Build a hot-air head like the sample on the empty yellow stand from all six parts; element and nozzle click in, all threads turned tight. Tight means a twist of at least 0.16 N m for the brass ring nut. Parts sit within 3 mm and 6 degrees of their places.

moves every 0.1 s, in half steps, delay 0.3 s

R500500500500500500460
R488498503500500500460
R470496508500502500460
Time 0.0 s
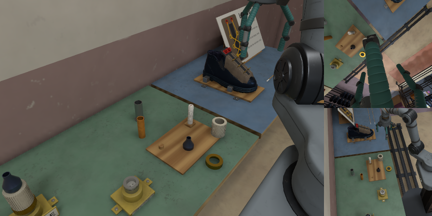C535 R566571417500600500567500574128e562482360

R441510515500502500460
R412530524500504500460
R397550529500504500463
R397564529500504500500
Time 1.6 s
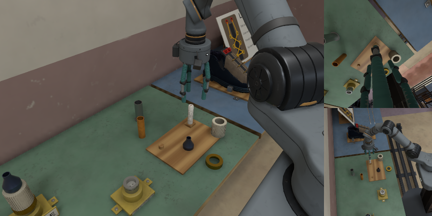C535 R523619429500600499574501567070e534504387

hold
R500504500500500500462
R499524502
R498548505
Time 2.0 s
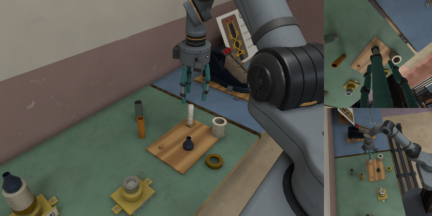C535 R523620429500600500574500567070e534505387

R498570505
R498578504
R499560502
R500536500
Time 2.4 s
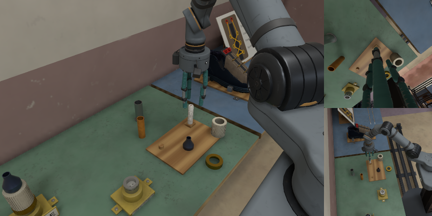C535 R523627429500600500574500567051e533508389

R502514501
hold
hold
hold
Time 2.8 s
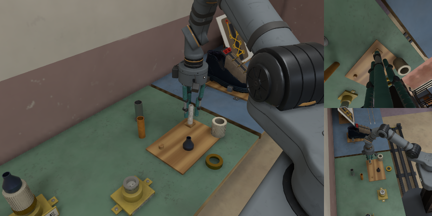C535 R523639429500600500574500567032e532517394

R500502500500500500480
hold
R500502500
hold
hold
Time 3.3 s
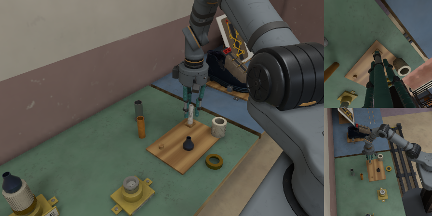C535 R523639429500600500574500567031e532518395

hold
R500492500
R500480500
R500464500
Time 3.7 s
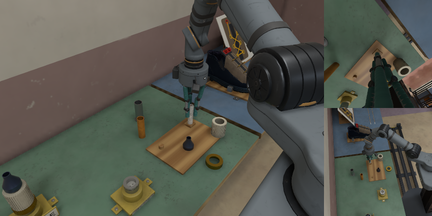C535 R523639429500600500574500567020e532518395

R496452494
R483446470
R464448444
R446458419
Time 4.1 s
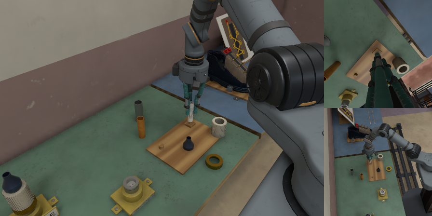C535 R523633430500600500574500567020e533512392

R436470403
R434478398
R433484395
R431488395
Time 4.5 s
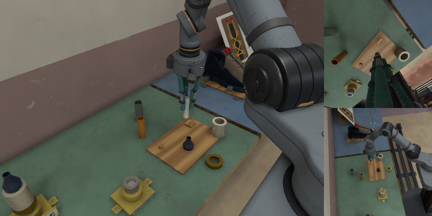C535 R516624418499600501574500567020e528503383

R431490395
R431492395
R433494395
R433496395
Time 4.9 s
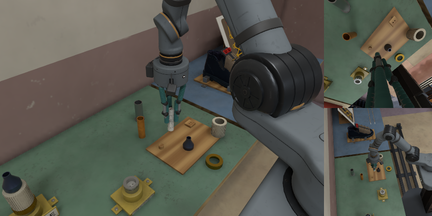C535 R501620396500600501574500567020e516495369

R433498395
R438502404
R447506417
R464510444
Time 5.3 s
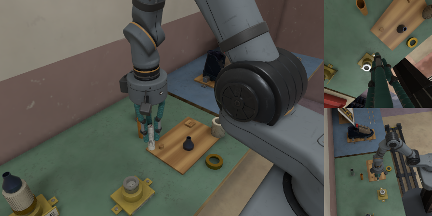C535 R484618370500600501574500567020e500490350

R482512472
R495512491
R498508499
R500504500500502500500
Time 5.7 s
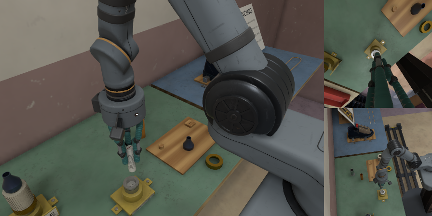C535 R474620355500600501574499567020e492491342

R500502500
hold
hold
R500504496
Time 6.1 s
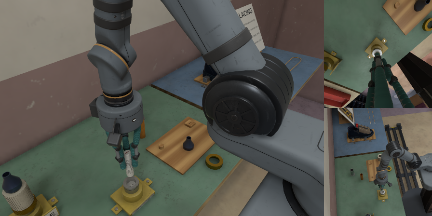C535 R473621354500600500574500567020e490492342

R500510489501500498500
R500514489503500499500
R500516491503500499500
R501522494
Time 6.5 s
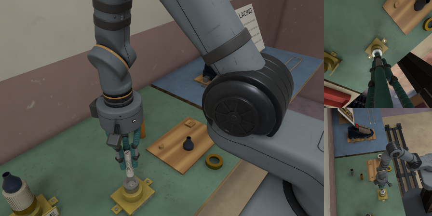C535 R473622353500600500575500567020e490492342

R501526498
R500524500
R500516500
hold
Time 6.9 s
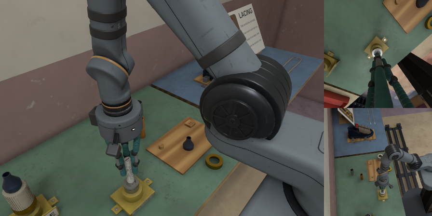C535 R473626351501600501574498567020e486495342

hold
R500500500
hold
hold
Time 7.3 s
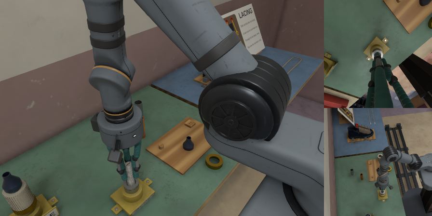C535 R474630351501600501574499567020e483498344

R500504500
R500506500
R500508500
R499510502
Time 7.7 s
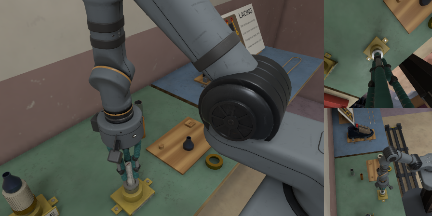C535 R474630351501600501575499567020e483498344

R499514502
R499516502
R501516503
hold
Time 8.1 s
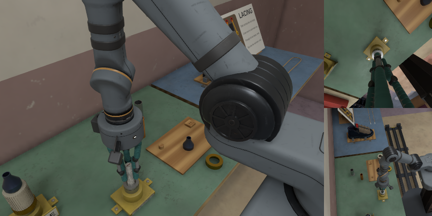C535 R474631351500600501574499567020e482499344

hold
hold
R498508504
R498502504
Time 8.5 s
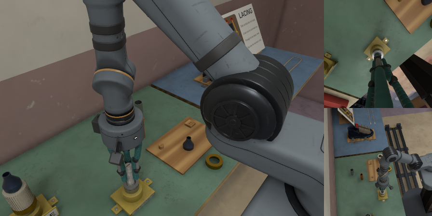C535 R473631351499600501574500567020e482499344

R498500504
R499498502
hold
hold
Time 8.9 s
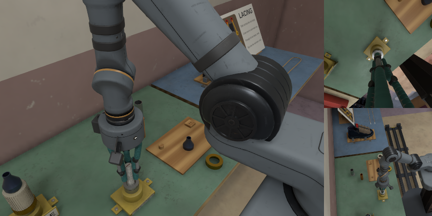C535 R473631351500600501574499567020e483499344

R499496502
hold
hold
R499496502501502498514
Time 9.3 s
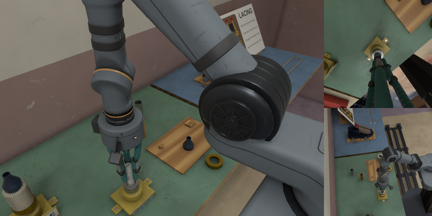C535 R473631351500600501574499567020e482499344

R499498502
R499500502500502500500
hold
hold
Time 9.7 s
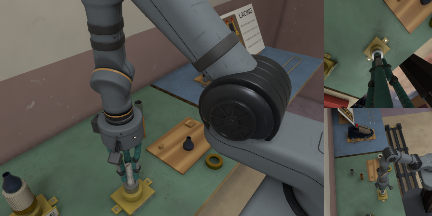C535 R473631351501600501575499566027e482499344

hold
R500478500500500500517
R500456500
R501442503
R502440516
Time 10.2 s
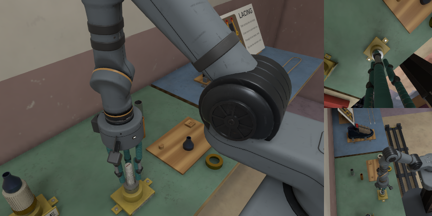C535 R473631351501600501576499566034e482499344

R500462553
R501486590498498499500
R504500614
R504506622
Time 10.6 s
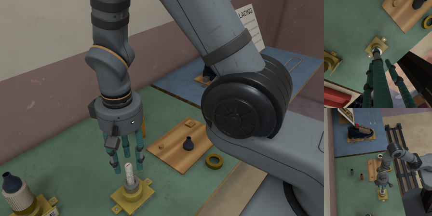C535 R473619353500600502575499566051e492490340

R505510621
R503512620501500503500
R503516622501500503500
R503518620
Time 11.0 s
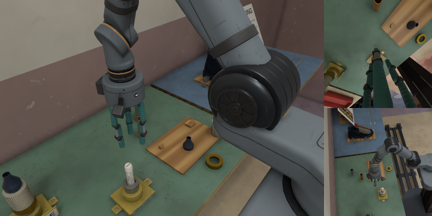C535 R474618379501600500575499566051e498496358

R503522606502498501500
R502522589
R500520559
R501518533
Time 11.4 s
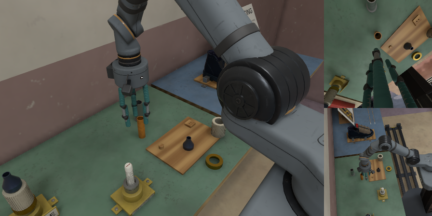C535 R475622405501600499575500567051e500508373

R500514511
R499508502
hold
R498500499
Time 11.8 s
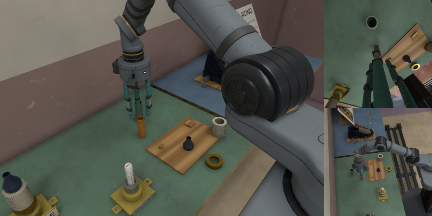C535 R476626416501600499574500567051e501514378

hold
hold
R500524500499500502488
R500550500
R502574501
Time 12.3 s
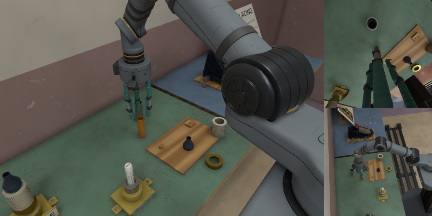C535 R475627416500600500574500567051e501514379

R500582500
R498564499
R499536502
R499514502
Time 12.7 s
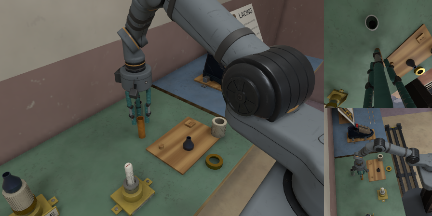C535 R476637416500600500574501567039e499521381

hold
hold
R503502499500500500479
hold
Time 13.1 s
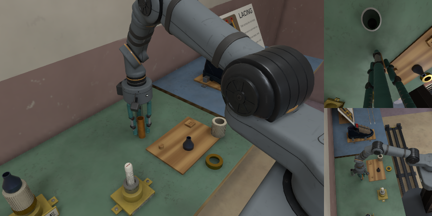C535 R475646416500600500574501567039e498528383

R502502501
hold
hold
R500478500
